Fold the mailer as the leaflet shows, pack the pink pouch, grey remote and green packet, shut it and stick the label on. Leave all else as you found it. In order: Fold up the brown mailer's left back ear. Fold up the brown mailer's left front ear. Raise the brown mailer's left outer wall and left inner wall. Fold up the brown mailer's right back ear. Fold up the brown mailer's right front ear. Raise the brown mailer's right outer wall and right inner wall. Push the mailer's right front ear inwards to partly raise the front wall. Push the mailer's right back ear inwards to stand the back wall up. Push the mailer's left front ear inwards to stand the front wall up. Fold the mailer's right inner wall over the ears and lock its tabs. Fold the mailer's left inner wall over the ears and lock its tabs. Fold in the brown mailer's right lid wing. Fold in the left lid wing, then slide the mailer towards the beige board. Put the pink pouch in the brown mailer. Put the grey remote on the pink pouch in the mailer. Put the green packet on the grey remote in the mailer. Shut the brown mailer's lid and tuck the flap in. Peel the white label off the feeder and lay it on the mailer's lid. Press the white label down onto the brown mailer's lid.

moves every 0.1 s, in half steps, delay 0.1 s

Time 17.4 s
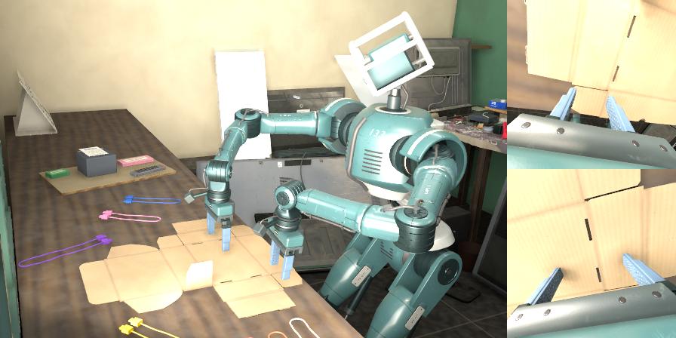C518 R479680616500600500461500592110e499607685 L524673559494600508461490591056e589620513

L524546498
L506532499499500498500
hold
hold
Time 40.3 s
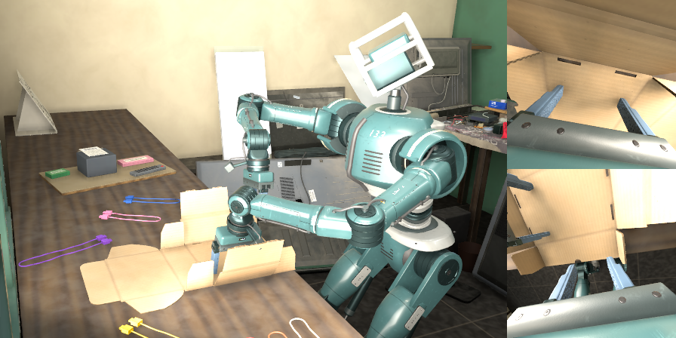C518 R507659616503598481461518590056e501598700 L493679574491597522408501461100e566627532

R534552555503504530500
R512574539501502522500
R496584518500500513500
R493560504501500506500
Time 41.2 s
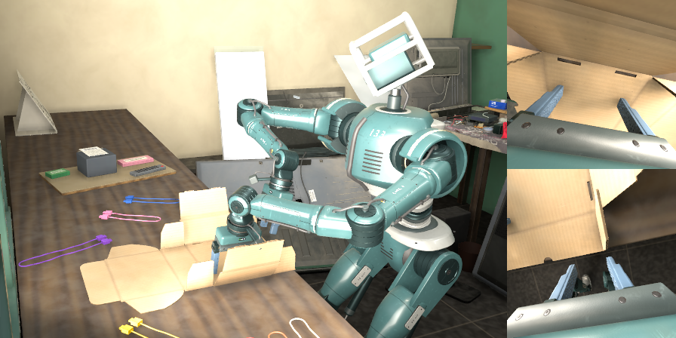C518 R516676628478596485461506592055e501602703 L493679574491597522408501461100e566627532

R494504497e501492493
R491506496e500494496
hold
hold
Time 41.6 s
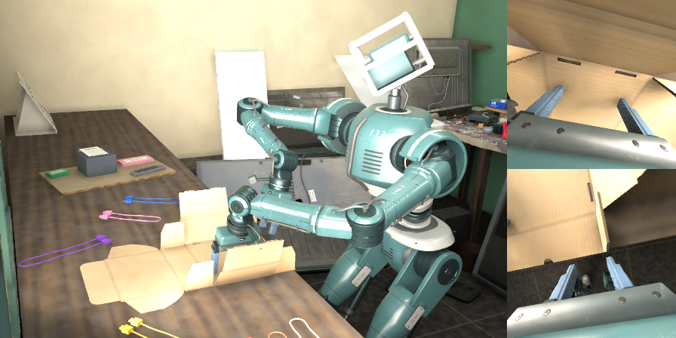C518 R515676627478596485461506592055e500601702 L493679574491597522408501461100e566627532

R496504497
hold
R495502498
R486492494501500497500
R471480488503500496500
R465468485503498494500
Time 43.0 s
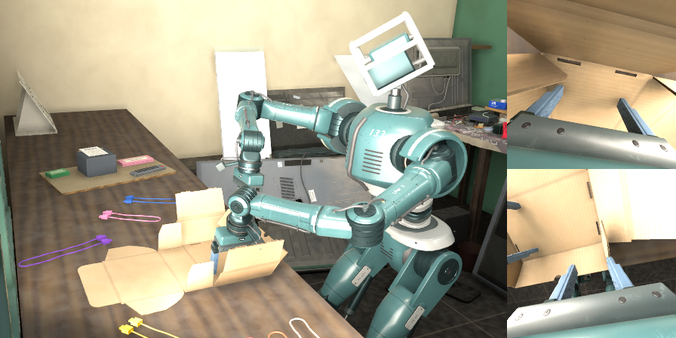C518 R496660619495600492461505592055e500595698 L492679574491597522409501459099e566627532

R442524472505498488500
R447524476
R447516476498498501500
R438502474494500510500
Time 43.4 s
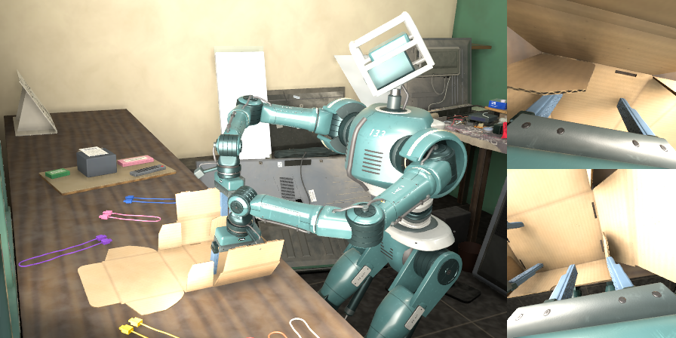C518 R485662614501600495461505592055e499597689 L492679574491597522409501459099e566627532

R431488469492500515500
R427476464489500522500e503484485
R424466464486502528500
R421466463484502534500
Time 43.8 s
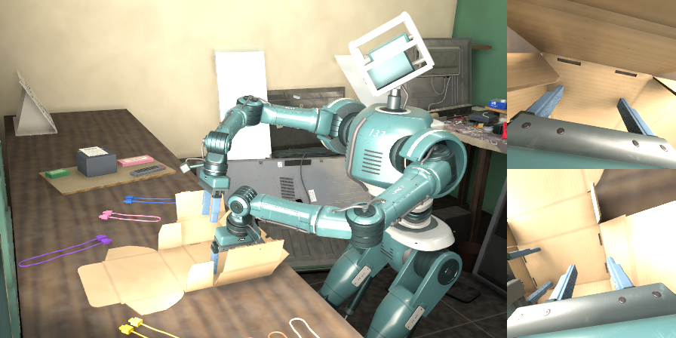C518 R470657608487599489460505592055e500597685 L492679574491597522409501459099e566627532

R418474462486502533500
R409492458486502530500
R402510453486500528500e502512461
R408536456489500522500e502528453
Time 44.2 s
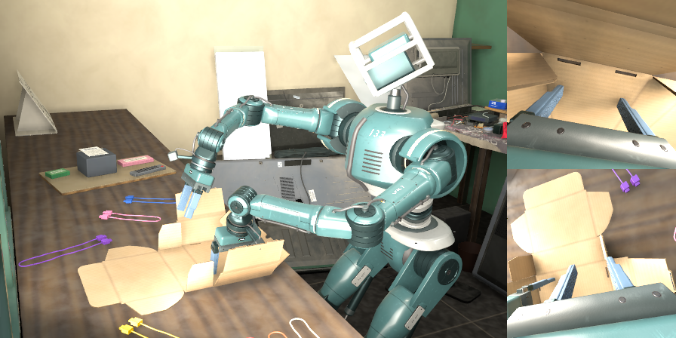C518 R452653600465591480461505592055e500596681 L492679574491597522409501460099e566627532

R421558463494500514500e504542444
R437584470499502507500
R453590475
R486558491
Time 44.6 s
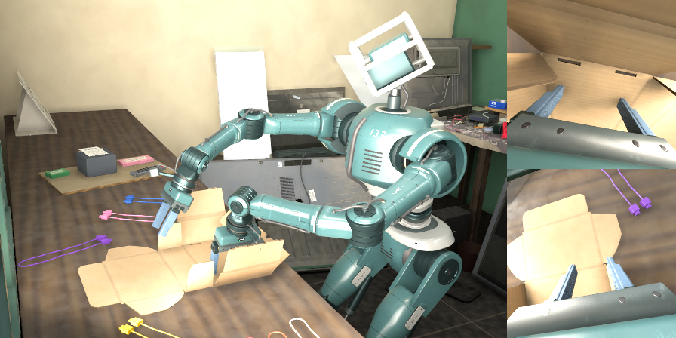C518 R437665594456587477461504592055e501604669 L492679574491597522409501460099e566627532

R519512510
R538478520502500499500
R549472524504500495500
R556474524504500491500
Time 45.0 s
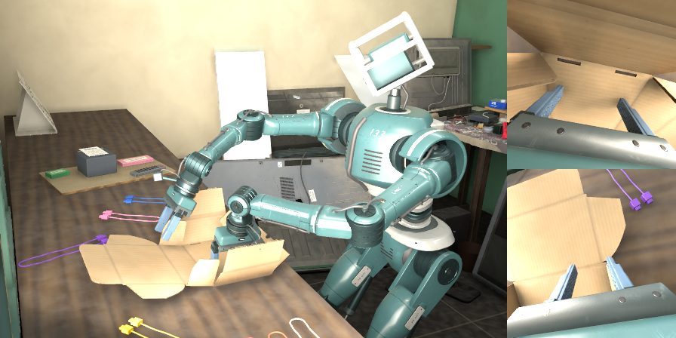C518 R441665595455586477460503592055e501605671 L492679574491597522408501460099e566627532

R561478529505500488500e496464543
R567490532508502485500
R572504534509502479500
R571520530510500476500
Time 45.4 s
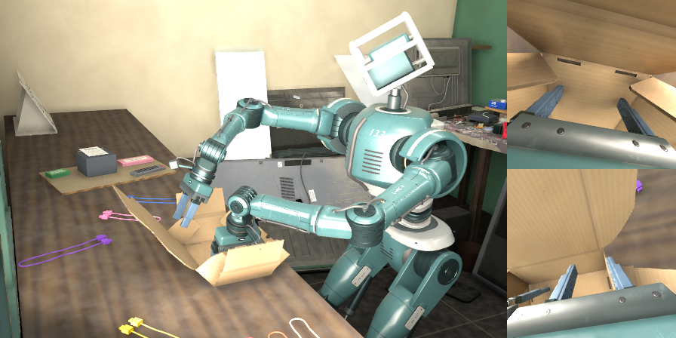C518 R454658601461590480460503592055e500598680 L492679574491597522408501460099e566627532

R563532525511500474500
R545538517509500479500
R525536509508500485500
R511528503503502489500
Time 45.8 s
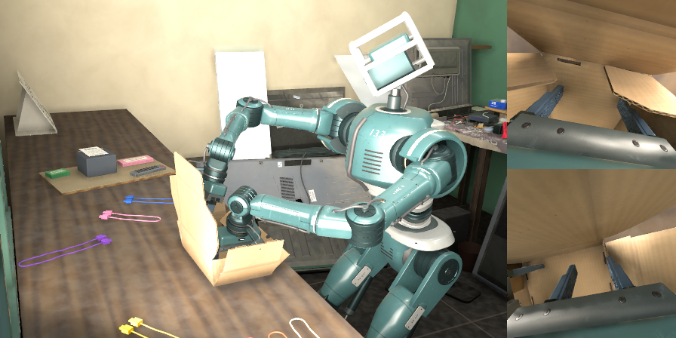C518 R466662605473595485460503591055e499598684 L492679574491597522408501460099e566627532

hold
hold
R497520499 L512502498498500501476
R497522499 L523460497497500504500
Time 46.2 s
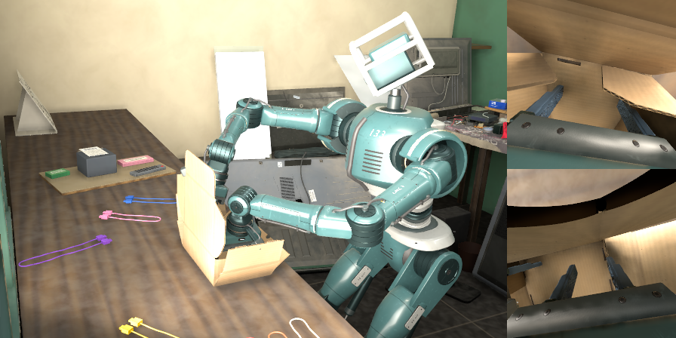C518 R467663606475596486461503592055e499598684 L492679574491597522408501460099e566627532

L529420496499500507500
L532402496499500507500
L550416496491498505500
L570440492483498502500
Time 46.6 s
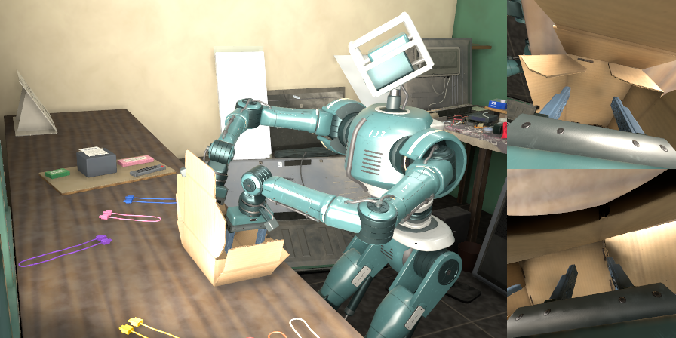C518 R467663606475596487461503592055e499598684 L500662573487597520409496459075e571621525

L582478479476498502500
L575508467473498501500
L524514464482500500500
L467506468
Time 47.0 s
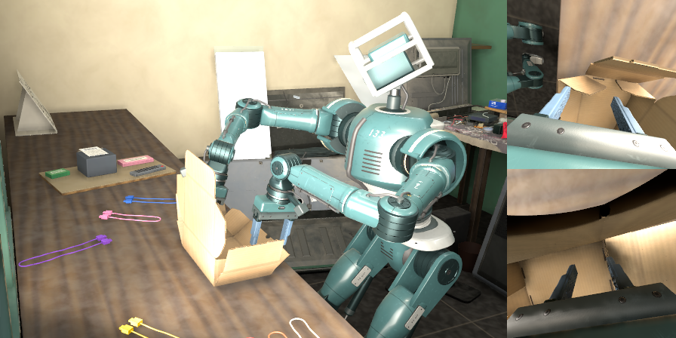C518 R467663606475596487461503592055e499598684 L515658568484599503410487459075e579616518

L438506472501500493500
L435514476503500489500
L442524481504502486500
L453530484506502486500
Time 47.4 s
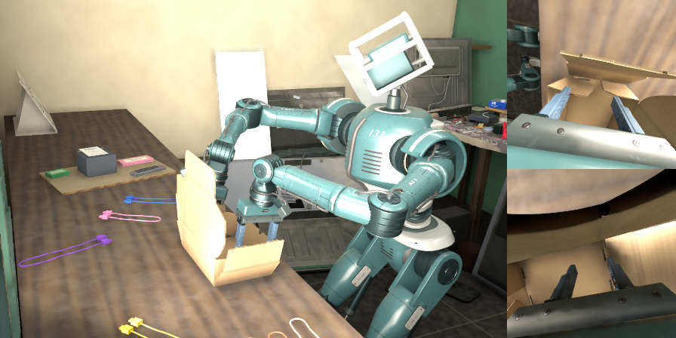C518 R467663606475596487461503592055e499598684 L504658563490599504409492460075e575615521

L470536491505500488500
L485540497502500495500
L496534500
hold
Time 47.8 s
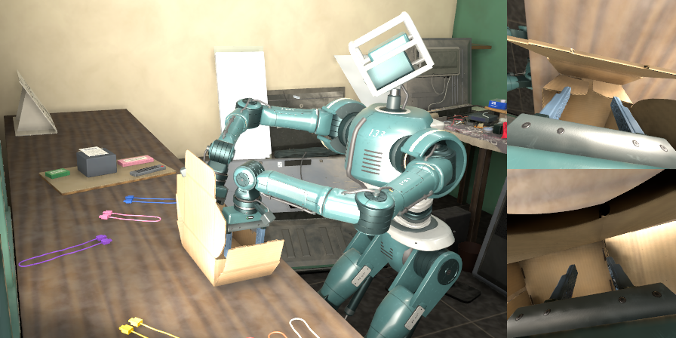C518 R467663606475596487461503592055e499598684 L498661561496600508408500460074e569616526

L502530504499500498500
hold
L504528503
R500512500497498495500
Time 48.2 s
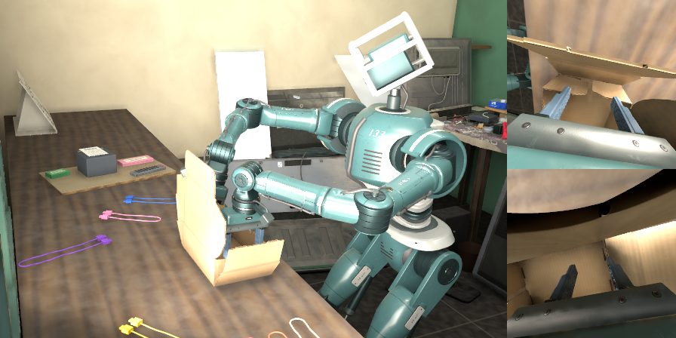C518 R467663606475596487461503592055e499598684 L498662561497600508408501460074e568616526

R508472511491498487500e501486531
R519426526484498479500 L504528503
R523396542478498476500
R520400559477498474500
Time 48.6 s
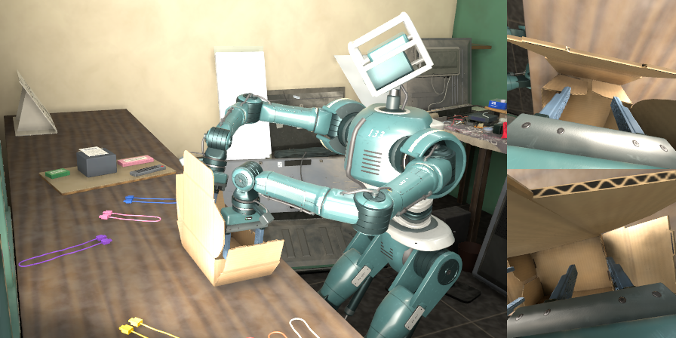C518 R469653609485596479460514591055e500595690 L498662561497600508408500460075e568616526

R513418579477496474500
R505438595476496476500e526506608
R491466607478498480500e532518607
R481492610478498484500e538528600
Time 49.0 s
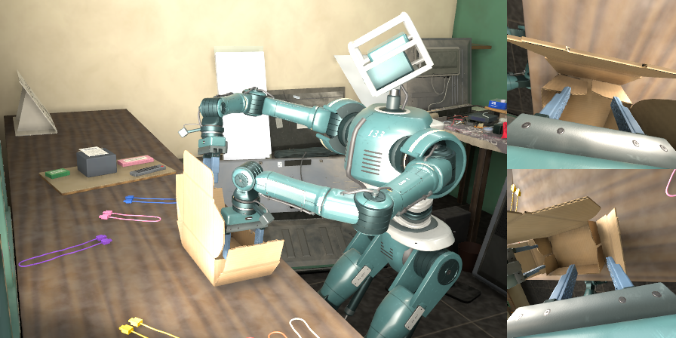C518 R472636627501592461463536585055e504594711 L498662561496600508408500460075e569616526

R475524602475498486500e542538591
R474552587470500486500e540546574
R478580557468500483500e530552552
R490598524468500483500e519552526
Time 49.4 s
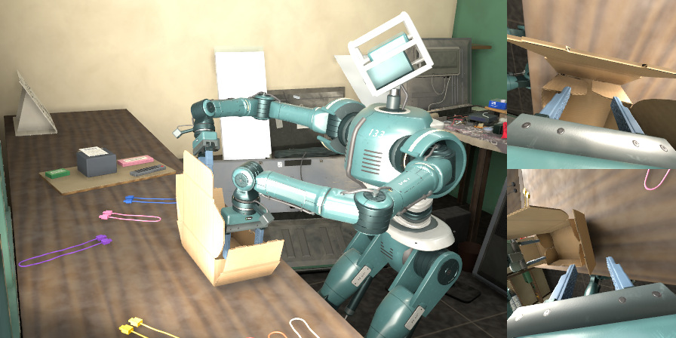C518 R467643648509582443467556576055e512602731 L498662561496600508408500460075e569616526

R508600480472500486500
R525586441476500490500
R539558411486500494500
R547528398494500497500
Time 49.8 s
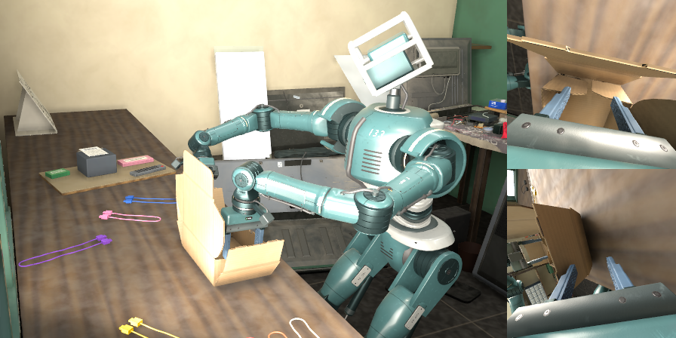C518 R470663642517568429472573563055e514613733 L498662561496600508408500460075e569616526

R545506401e473500458
R540500413505502502500
R531496431523504513500
R526494443540504524500
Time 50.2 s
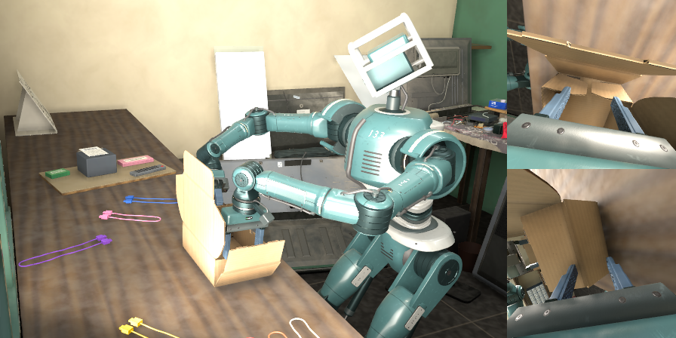C518 R478664623515569430473571565055e509614725 L498662561496600507409500460075e569616526

R511508458552506533500
R494524476555506539500
R477540487552508542500
R467550488547508545500
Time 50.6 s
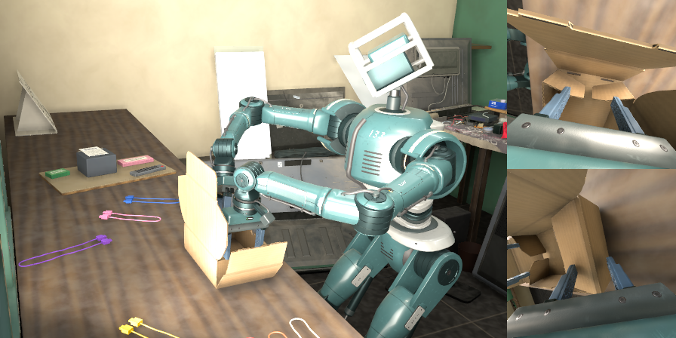C518 R480666615494591459462536585055e502602710 L498662561496600507409499460075e569617526

R458552486533508544500e488482418
R457550491518504538500e493498440
R464536513511502526500e498502479
R470522537510502515500
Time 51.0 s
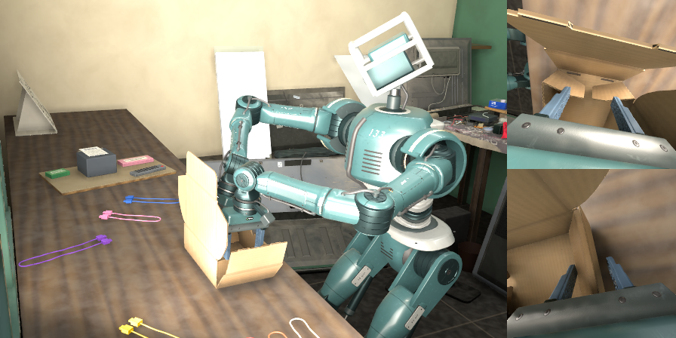C518 R473676613466592479460506591055e500598694 L498662561496600507409499460075e569616526

R473504546
R472498554
R479498541
R487500523505502502500
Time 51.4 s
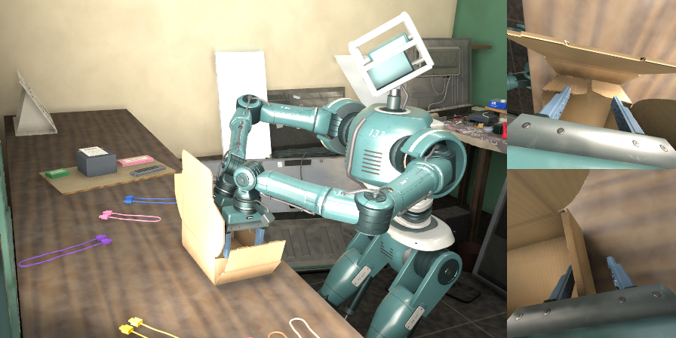C518 R468676620462591481460503591057e500598698 L498662562495600508408499460075e569616526

hold
hold
L505528493
hold
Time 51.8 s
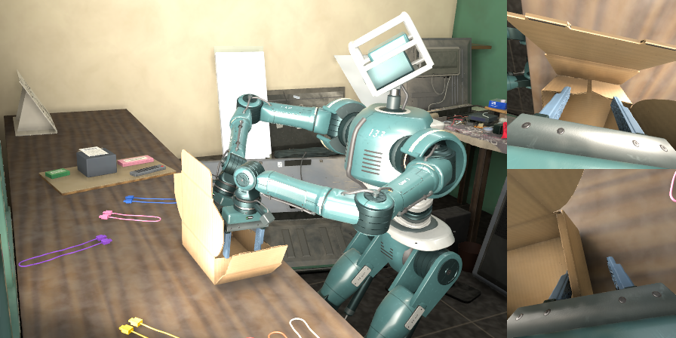C518 R468676621461590482460501592056e500598700 L498662562495600508408499461075e569616526

R496504505504500500460 L505528493497498495491
R500504496504500500460
R503506489503502501460
R504506486502502499466
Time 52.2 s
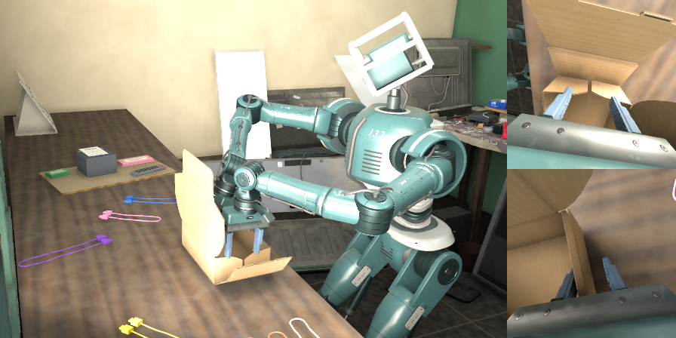C518 R469676620461590482460501591038e500598698 L498662562495600508408499461068e569616526

R504504486
R502504490
R500504496e500494491
R501504493502500499497
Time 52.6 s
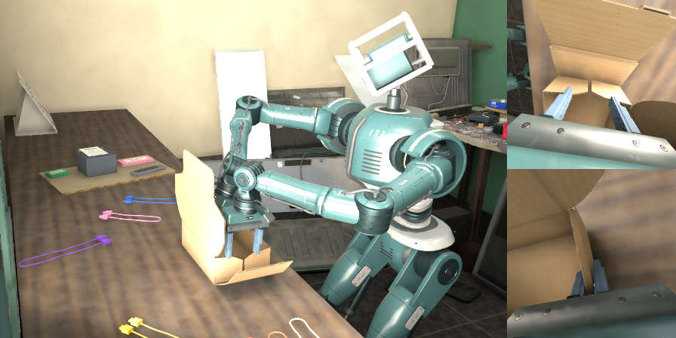C518 R470676618461590482460501592010e500599696 L498662562495600507408499460067e569616526

hold
hold
R499508498501502497505
R497514504
R497522506
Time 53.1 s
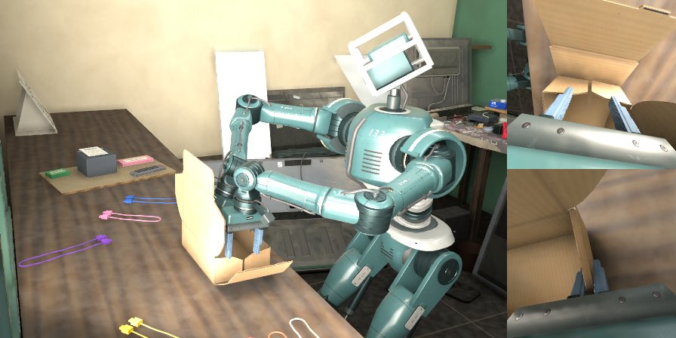C518 R470676618461590483459500591010e500598695 L498662562495600507408499460067e569616526

R496522505
R496528505
R495536507
R493542508
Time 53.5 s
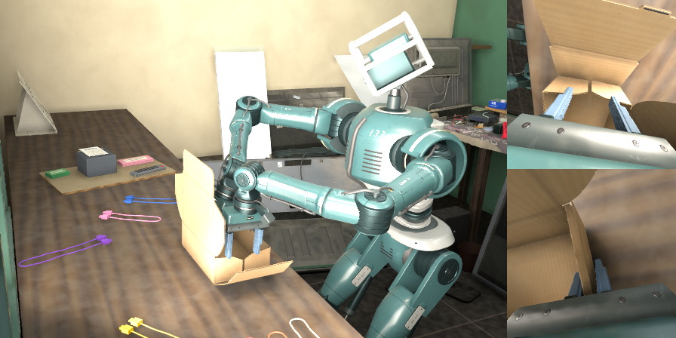C518 R469678618462591482460501592015e500599695 L498662562495600508408499460066e569616526

R494548510
R492548511
hold
R491546509
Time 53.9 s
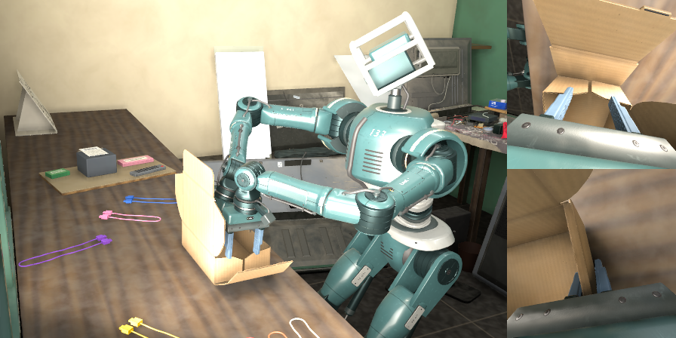C518 R470679618463591483460501592014e500600695 L498662562495600508408499460066e569616526

hold
hold
R490546510498500505493
hold
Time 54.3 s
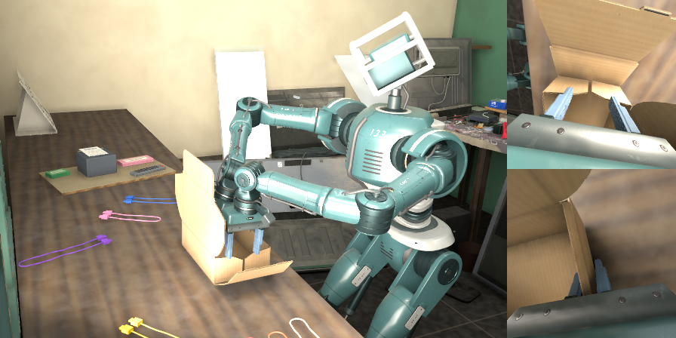C518 R470679618464592483460501592014e500600695 L498662562495600508408499460066e569617526

R488546511501502506500
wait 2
R489546513501504506497
R489546513501504506497
R489546513501504506497
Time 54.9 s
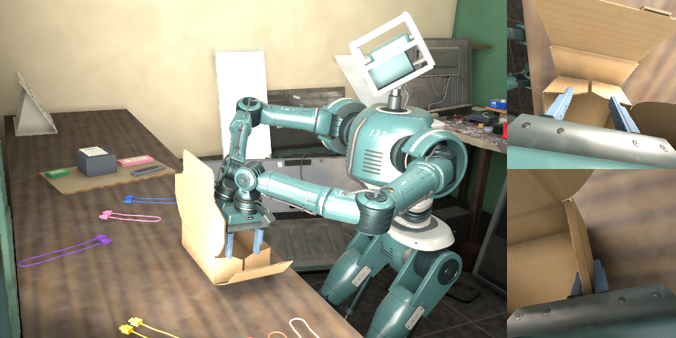C518 R470679618464592482459502591010e500600695 L498662562495600508408499460066e569617526

R488546511501504506497
R488546511500504504497
hold
hold
R491540509 L507478505496526502489
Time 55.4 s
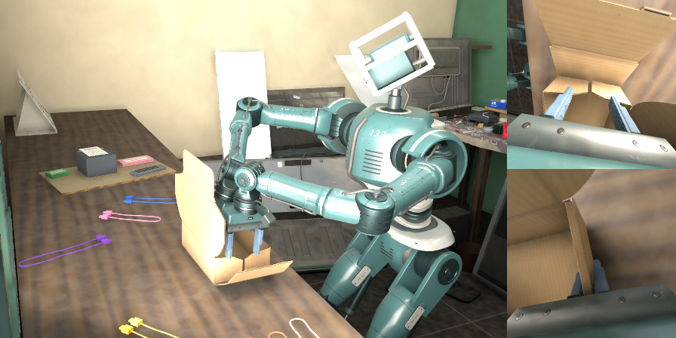C518 R470679618464592483458501591010e500600695 L498662562495600508408499460066e569617526

R492536506 L514434513493550508500
L511416512494560514500
L512432505497560515500
L511450499499560514500
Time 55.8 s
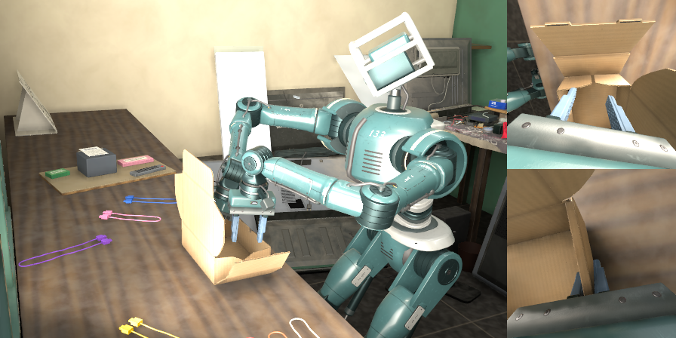C518 R470679618464592483458501591010e500600695 L501651564491599506401492488055e570611524

R492534506 L511460494499562512500
L510466490499562512500
L514470484499560514500
L524472460504554520500
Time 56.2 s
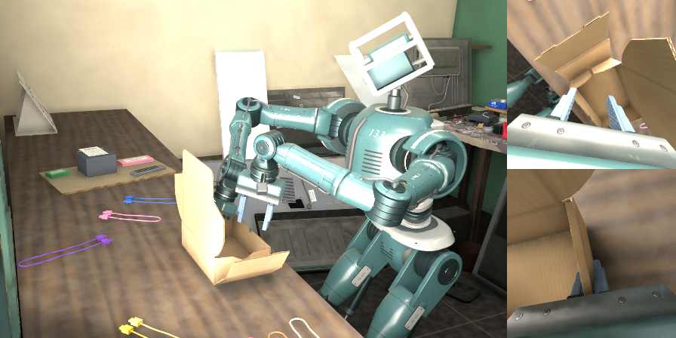C518 R470679618464592483458501591010e500600695 L504640563484598512407481533055e575608520

L533474435510548524500
L540484413516544526500
R491534505498504505500 L542496405517540527500
L543518402520528525500
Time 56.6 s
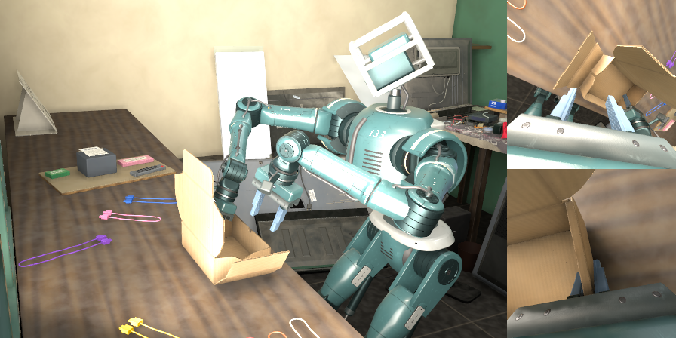C518 R470679618464592483459501591010e500600695 L512634550474593526430463562055e592610511

L541538408525516521500
L536560415526508515500
L531576427524502512500
L521594450524500512500
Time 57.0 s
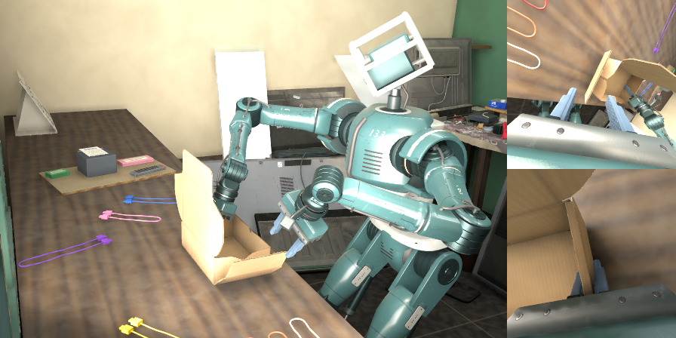C518 R470679618464592483459501591010e500600695 L521641530464581546448441562055e614616506

L509604475524500510500
L496600500517500507500
L484584522509500504500
L473548551506500503500
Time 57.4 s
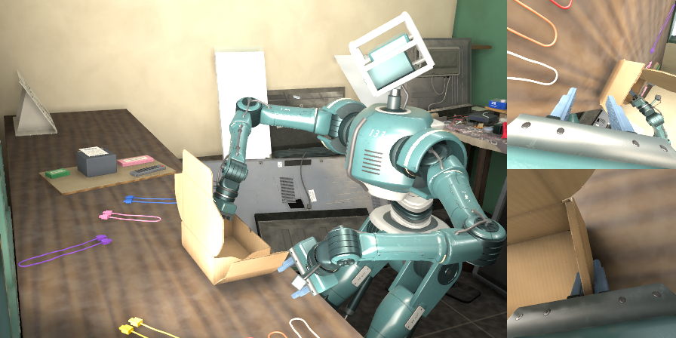C518 R470679618464592483459501591010e500600695 L524661524457569558453428551055e621623506

L463514572e477510503
L456494587503500501500
L453488591
L453484595497504504500
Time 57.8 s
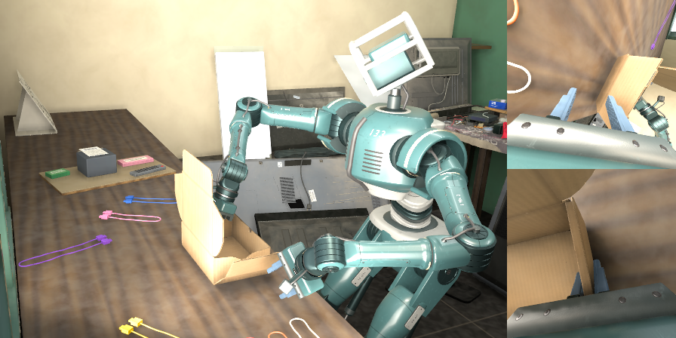C518 R470679618464592483459501591010e500600695 L518666538456566561454425549055e617627508

L453482595493510508500
L458488591490514510500
L463496583484514508500
L468498572469512501500
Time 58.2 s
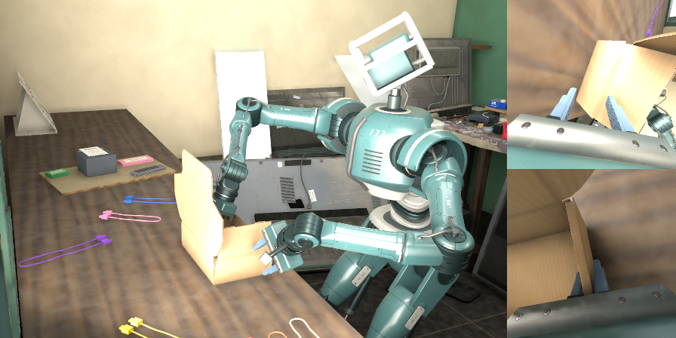C518 R470679618464592483459501591010e500600695 L509663558456567560461426555055e606630510

L475496559452510494500e419462514
R493534504 L476508540441504486500e409454521
L476522510437496484500
L471540493434492487500
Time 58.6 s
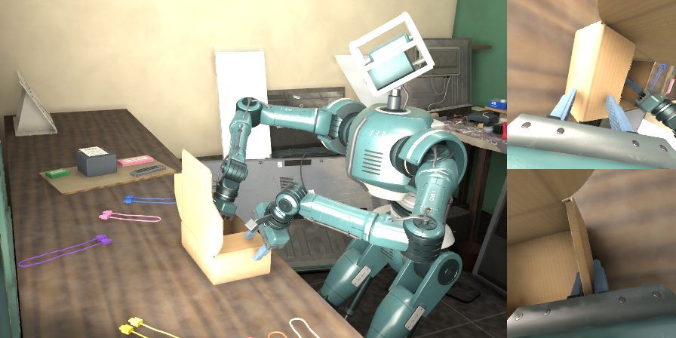C518 R470679618464592483459501591010e500600695 L503662570462584538464448578055e590624513

L466554484434492492500
L464556479446494501500
L466552475462496509500
L486540465474498507500
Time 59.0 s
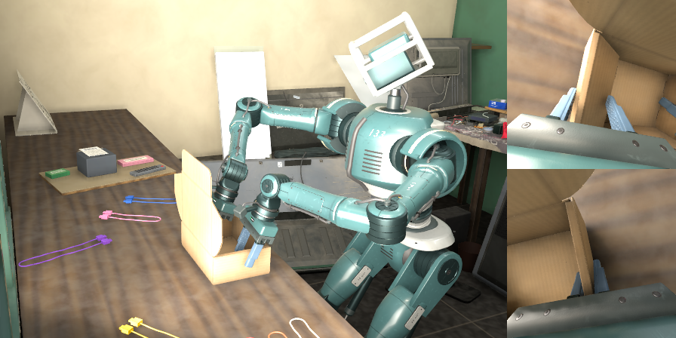C518 R470679618464592483459501591010e500600695 L497670568465594496458488590055e575620522

L506524456482500500500
L518506449490500498500
L521494450
L514494458
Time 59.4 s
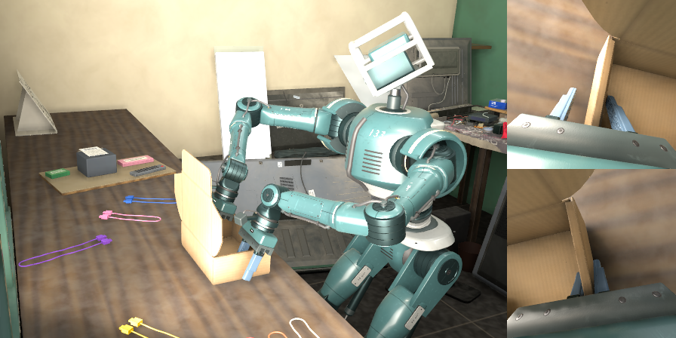C518 R470679618464592483459501591010e500600695 L497675561462591483458499591057e576621521

hold
hold
hold
L494504501499498498460
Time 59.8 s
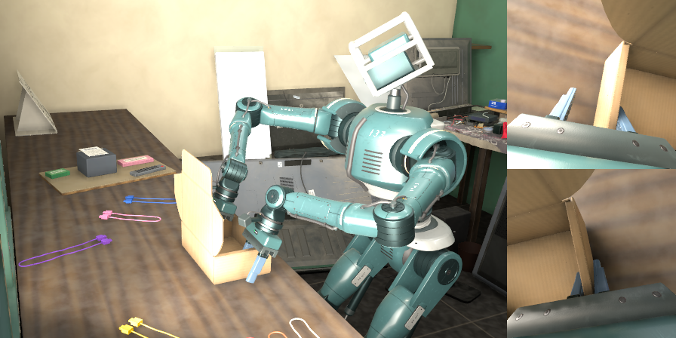C518 R470679617464592482459502591010e500600695 L499674557462591483458499591056e579620519

L488504511499498498460
L485504519499500498460
L487502518499500498462
L490502515
